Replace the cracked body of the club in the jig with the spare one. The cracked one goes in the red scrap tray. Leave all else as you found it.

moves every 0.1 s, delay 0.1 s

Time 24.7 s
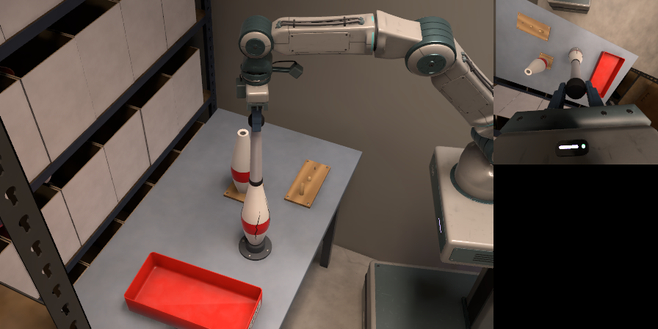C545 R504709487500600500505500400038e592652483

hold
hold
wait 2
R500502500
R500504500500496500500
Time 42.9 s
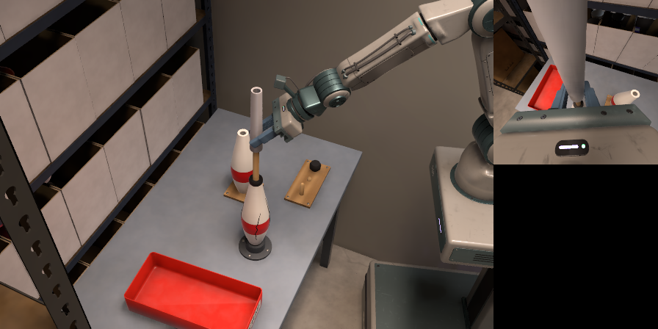C545 R502719487424564497496500600029e621634493

R500456499
R501458500
R505467507499501500500
R510481514499502500500
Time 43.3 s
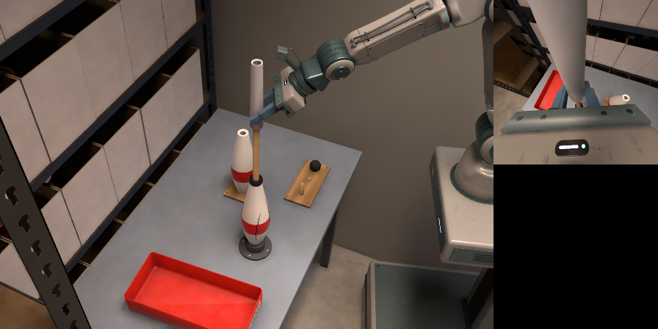C545 R502700487424564497496500600029e629631497

R514507521500503500500
R517532524500504500500
R517546524500504500500
R516548523500504500500
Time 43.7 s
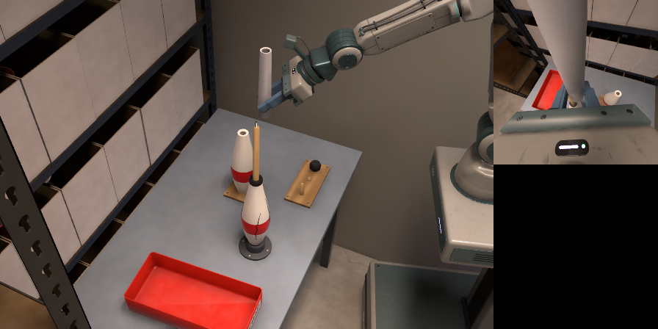C545 R507702495424564500500500600029e633630498

R516548522500503500500
R516548521500503500500
R516548522501504500500e479505490
R515548521501504500500e475508491
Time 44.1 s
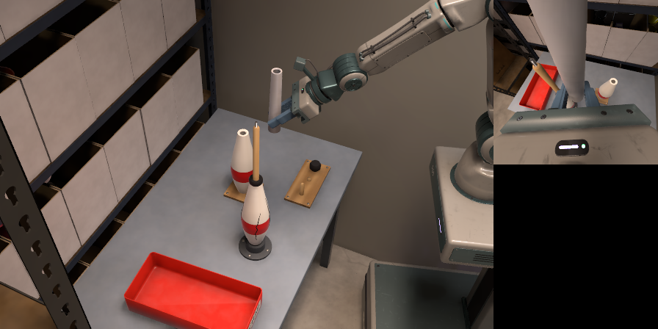C545 R514722505423564504505501600029e629631497

R515548520500503500500e472510496
R515549522500503500500e469513501
R515549521500503500500
R515549520500504499500
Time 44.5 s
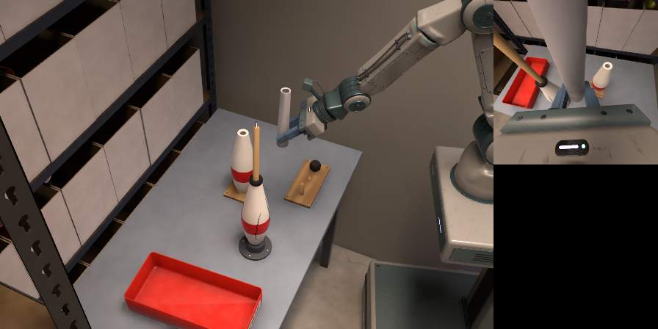C545 R520743513423564508510500599029e617635495

R515549520500504499500
R515549521500504500500
R515549521500503500500
R515548520500503500500
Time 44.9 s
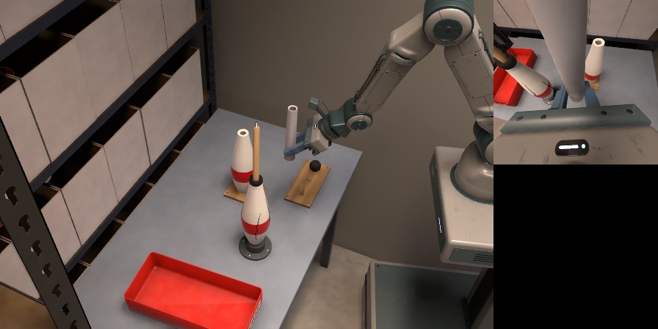C545 R526763522424564512516500599029e601645498

R515548520500503500500
R515548521500504500500
R515548521500504500500
R515547519500503500500
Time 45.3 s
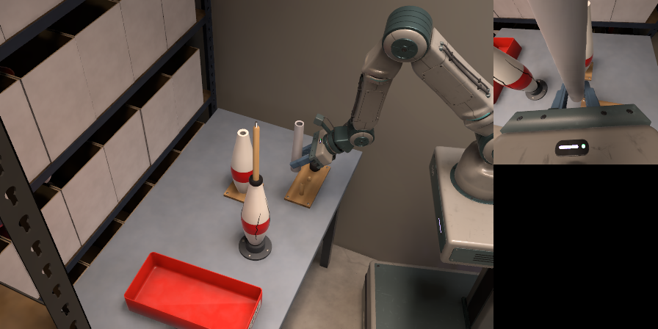C545 R532784531425564515520500598029e584660505

R513540516500502500500
R510530513500502500500
R506518508
R502508503
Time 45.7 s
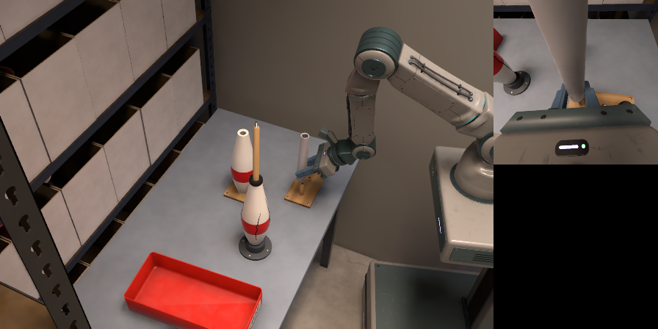C545 R538801538426564518524500597029e574677512

hold
R501500500
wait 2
R500500500
hold
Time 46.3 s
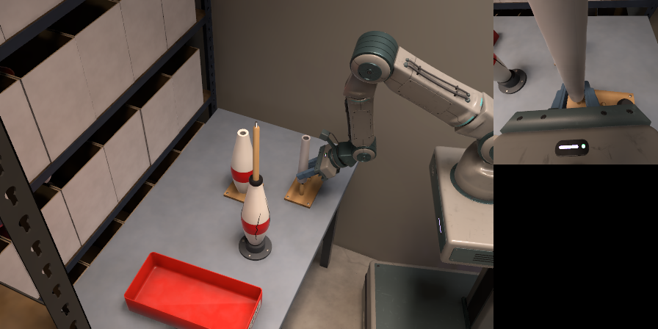C545 R538803539426564519524500597029e573679513

hold
R502507501
R503515501e491517500
R502518501
R501518500
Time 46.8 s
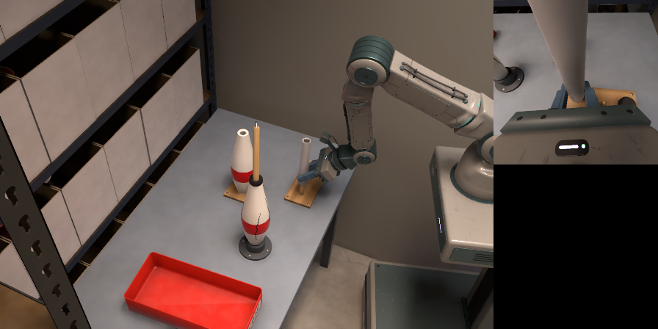C545 R539807539426564518524500597029e571682514

R501518500
R500518500
R500517500
R500517500
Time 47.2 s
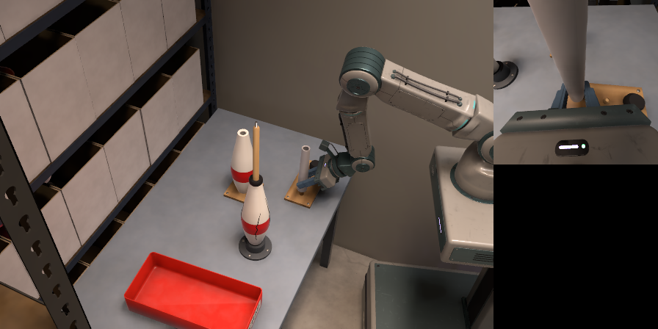C545 R539815539426564519524500597029e568690515

R500515500
R500513500
R501508500
hold
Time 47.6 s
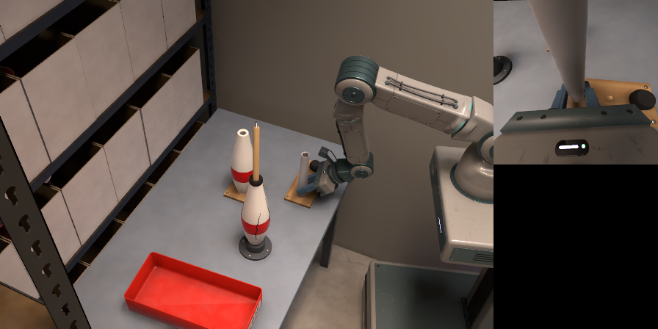C545 R539820539425564519524500597029e566697516

hold
R501502500500500500524
hold
hold
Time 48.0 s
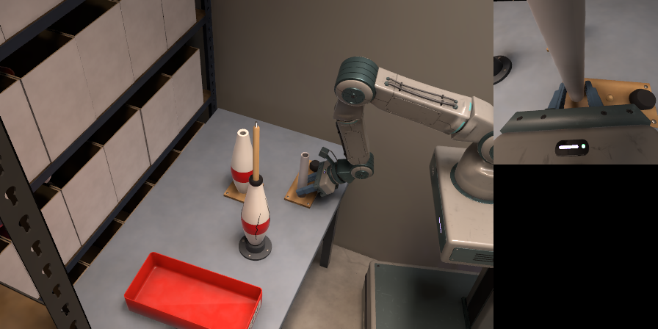C545 R539821539425564519524500597051e566698516

hold
R505499498
R515500496
R523494489
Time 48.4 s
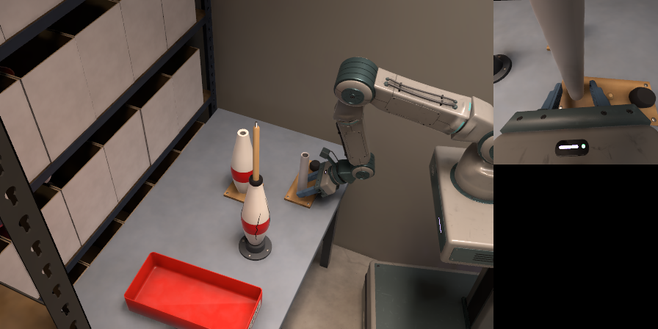C545 R541821539425564519524500597053e566698516

R524484480500498500500
R513472471500496500503
R497463467500495500500
R485458466500495500504
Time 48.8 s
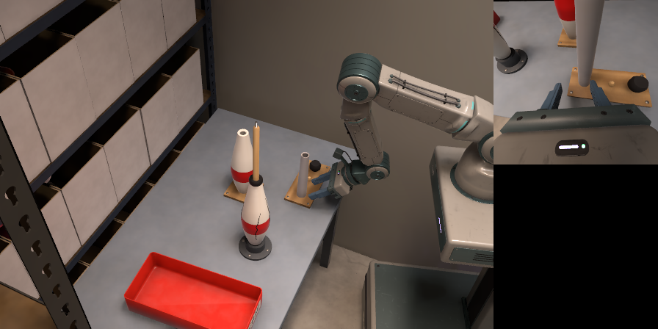C545 R548813530425564516521500598056e567693513

R480456466500495500500
R478457467500494500500e525449470
R476457468500494500500
R475458468500494500504
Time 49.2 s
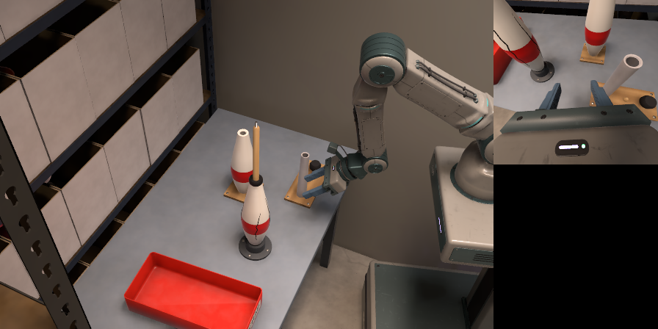C545 R540794515424564510513500599058e575672501

R473458469500495500500
R472459470500495500500
R470459471500495500500
R470459471500495500503
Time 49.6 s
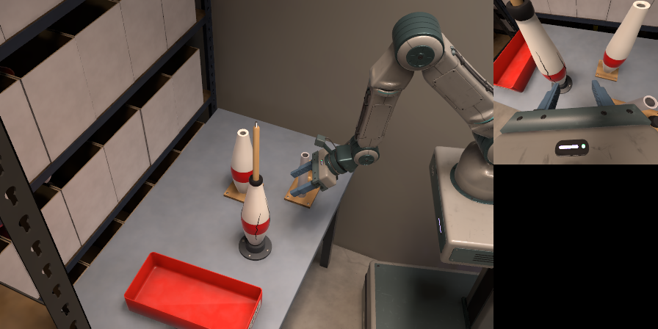C545 R529777502423564504505500600062e589655492

R470460471499494500500
R472464474499495500500
R477470480500496500500
R484479485
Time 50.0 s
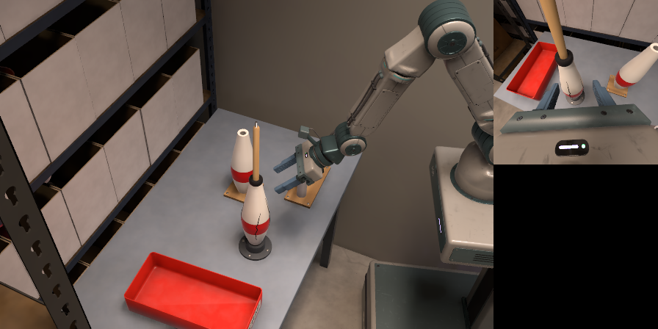C545 R517761491423564498498500600065e600645489

R492489492500498500500
R497496497
hold
hold
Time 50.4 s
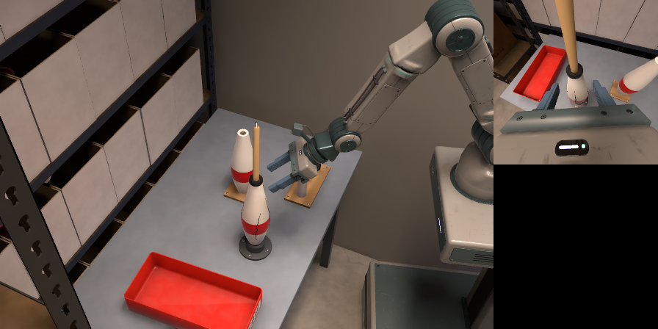C545 R513757488424564497496500600065e603643488

hold
R500500501
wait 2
R491500500
R483500500
R478500499
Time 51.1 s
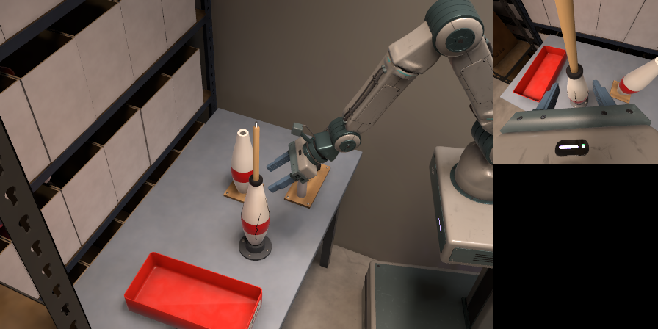C545 R512756488423564497496500600065e603644488

R479499499
R484499500
R489499500
R494499500
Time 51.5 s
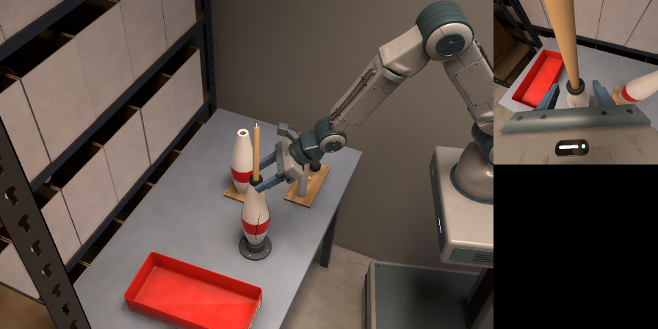C545 R504756487424564497496500600065e599646488

hold
hold
R501500500500500500460
R501500500500500500460
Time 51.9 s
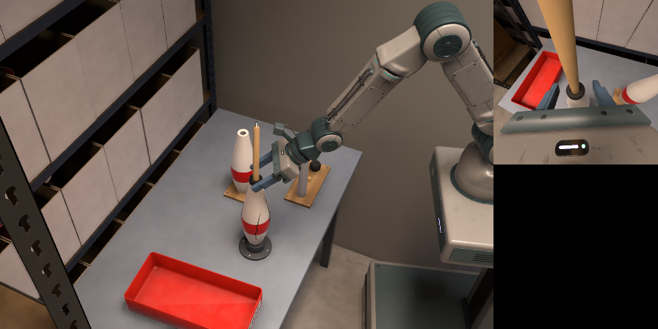C545 R502756487423564497496500600065e598647488

R500500500500500500460
R500500500500500500490
R500500500500500500490
R500500500500500500490
hold
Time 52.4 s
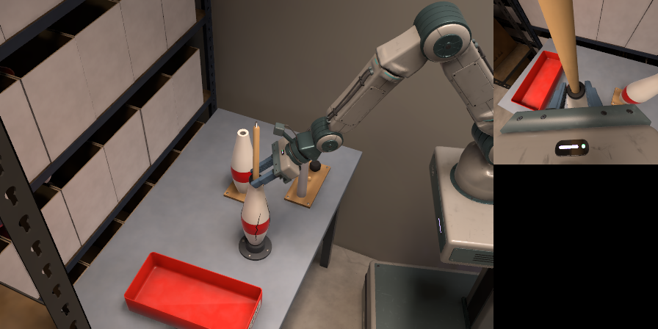C545 R502756487423564497496500600035e598647488

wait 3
R500491500
R500481500
R501468500
R501461500
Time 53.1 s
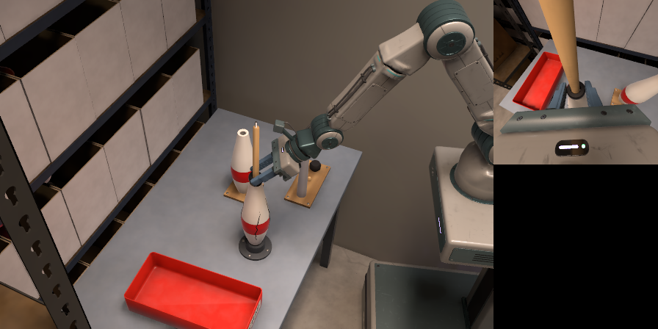C545 R502753487423564497496500600035e601645488

R500455500
R500454501
R500453501
R500453500
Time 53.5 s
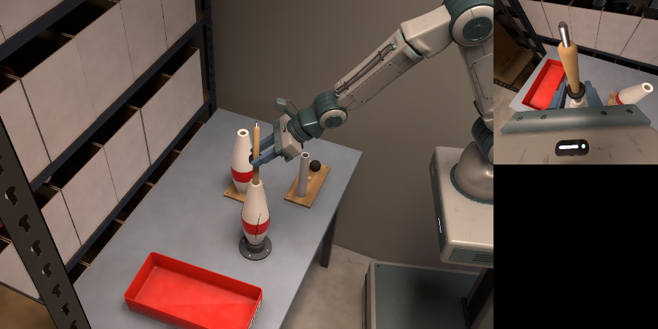C545 R502735487423564497496500600035e612638491

R499452500
R500453500
R500453500
R501453502501501500500
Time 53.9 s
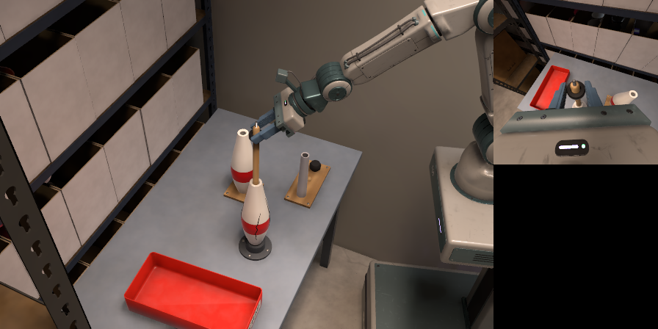C545 R502715487424564497496500600035e623633493

R506457511505503500500
R513465522509504500500
R520481534513506499500
R525497543516507498500
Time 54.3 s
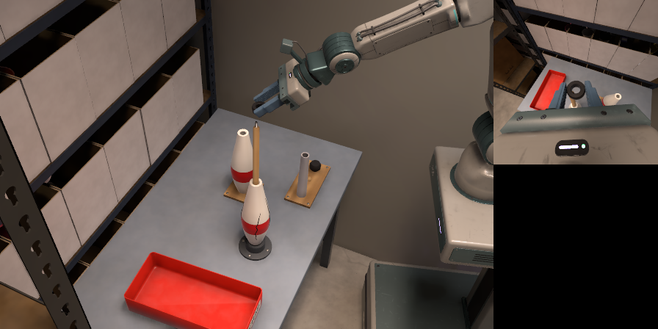C545 R505697492424564503499493600035e633630493

R527511547516505497500
R528518547515503496500
R526526544511500496500
R523529537508498497500
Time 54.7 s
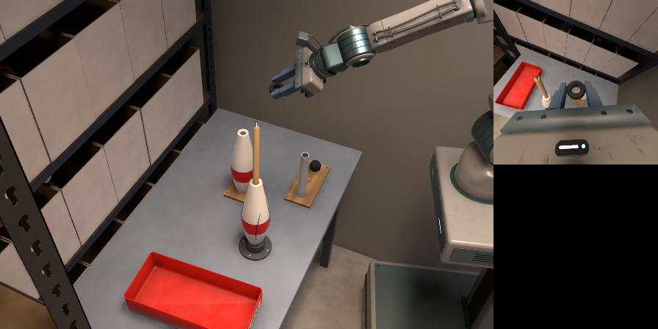C545 R516700510427564523505471596035e640629493

R516524525504497499500
R509516513501497500500
R505511507500498500500
R504510506500498499500
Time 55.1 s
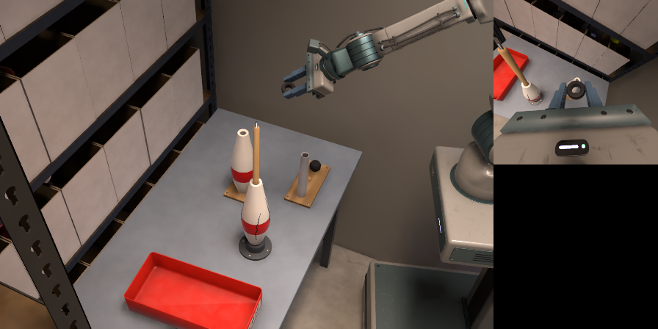C545 R523709522427564525501465594035e641629495

R504509507500498500500
R504509507500498500500
R504511506500498500500
R504511506500498500500e494500493
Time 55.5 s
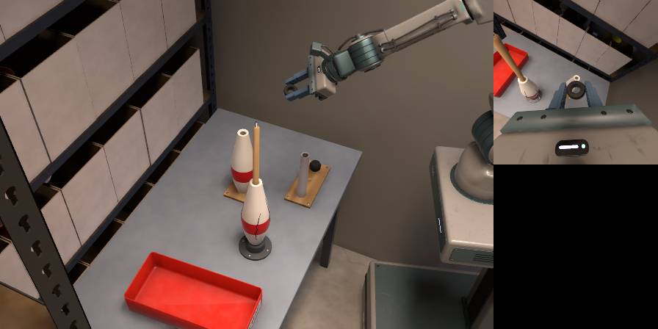C545 R525713525427564522498465594035e640629495

R506515508500496500500e490501487
R510528512499492500500e478504485
R513541519497489501500e464509488
R513548522495487501500
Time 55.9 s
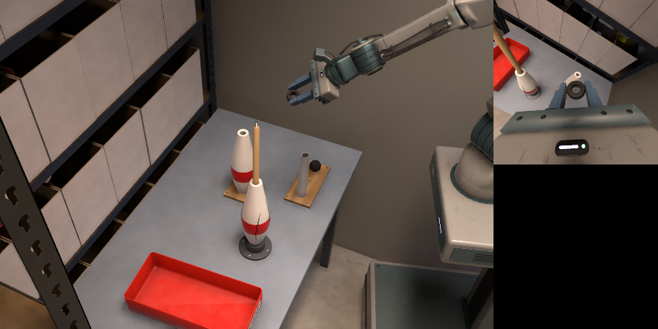C545 R527721528426565517491466593035e635630491

R514550519494486501500
R514551517494485500500
R514551517494485500500
R514550518494486499500
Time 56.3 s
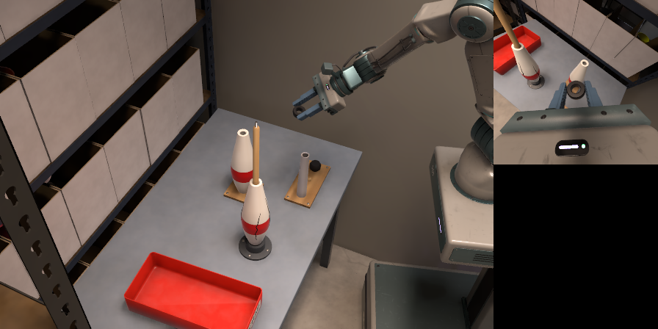C545 R533742536423564497473472592035e612638491

R515550518494486499500e446543535
R515549517494485498500e452547539
R515550517494485498500e460549543
R515550518494486498500e468550545
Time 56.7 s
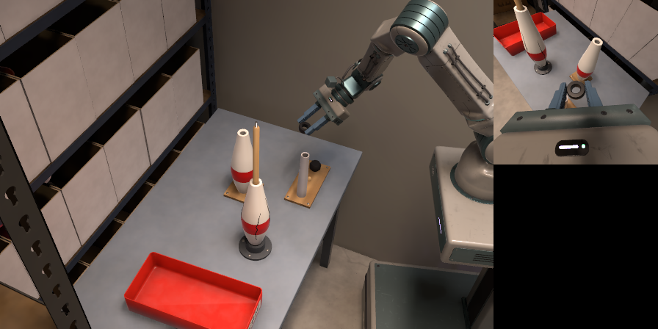C545 R539763544428564475454481586035e589655505

R516550518494486497500e475551544
R516549518495486497500e480552541
R516549518496486497500
R517550518496486496500
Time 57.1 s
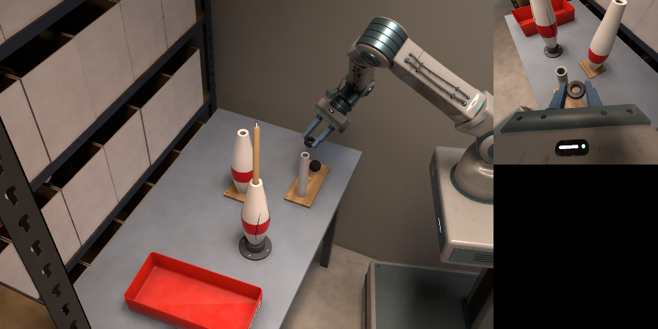C545 R546784551437564456436490576035e577677524

R515550516496486495500
R509550510497488496500
R502547501498491497500
R494536489499495498500e492533500
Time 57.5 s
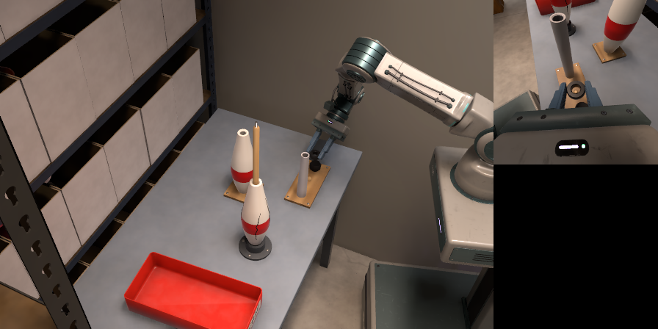C545 R551805558452564441421498562035e574700538

R489522485
R491511488
R496505495
hold
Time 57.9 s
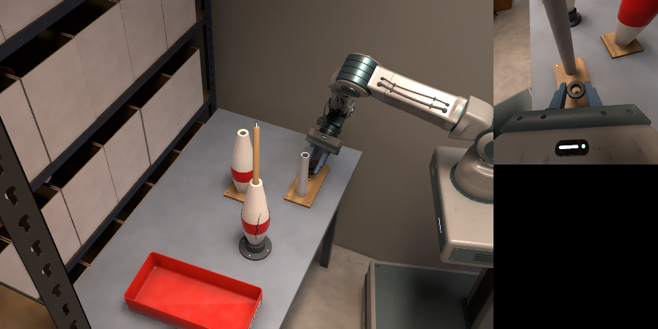C545 R548817553456564438419500558035e571709537

R500500499
hold
hold
hold
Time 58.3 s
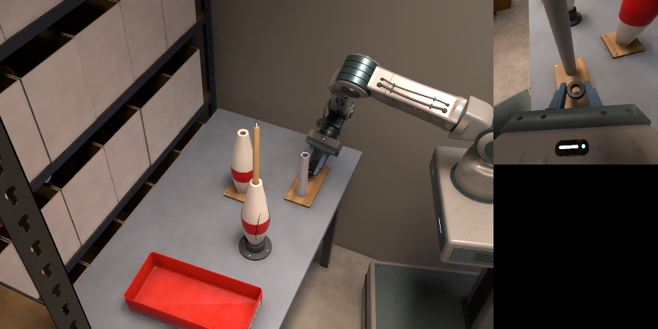C545 R548817553455564438419500558035e571709536

R500506500
R500512500500499500500
R500515500
R500513500
R500511500
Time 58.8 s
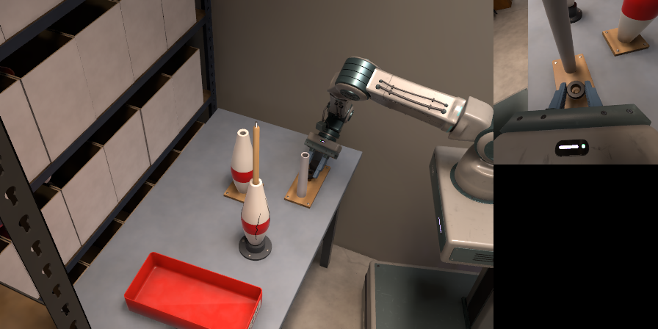C545 R548821553456564437418500558035e571713537

R500510500
hold
hold
R500500500
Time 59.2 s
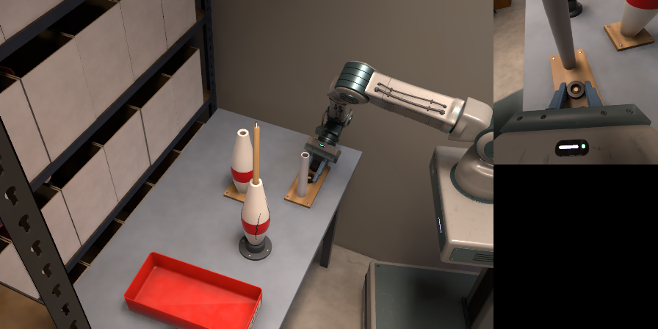C545 R548825553456564437418500558035e571716538

hold
R500500500500500500510
R500500500500500500508
hold
hold
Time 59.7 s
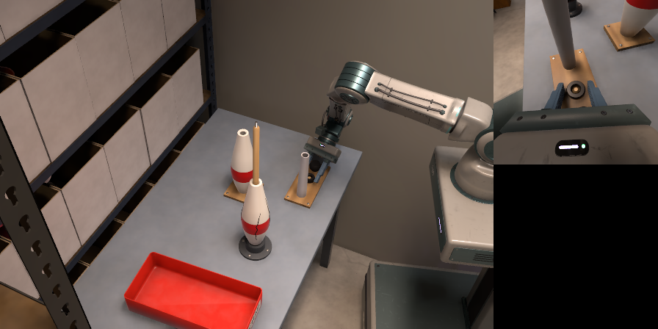C545 R548825553456564437418500558043e571716538

R501498501
R506489508
R512480515500501501504
R520476514498503501500
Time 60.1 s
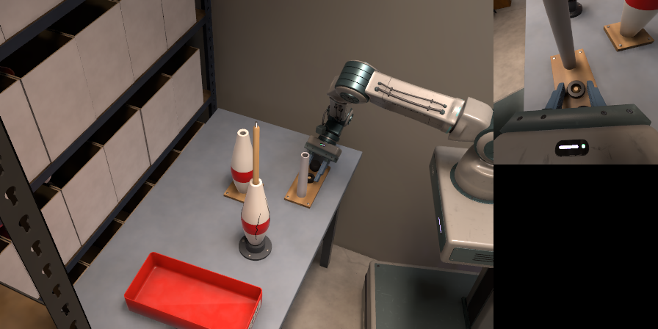C545 R549823554456565438418500558043e572715539

R524478505497506502508
R520483482496510503500e503481499
R513487459494513505509e498481490
R507490446494514506500e496483487
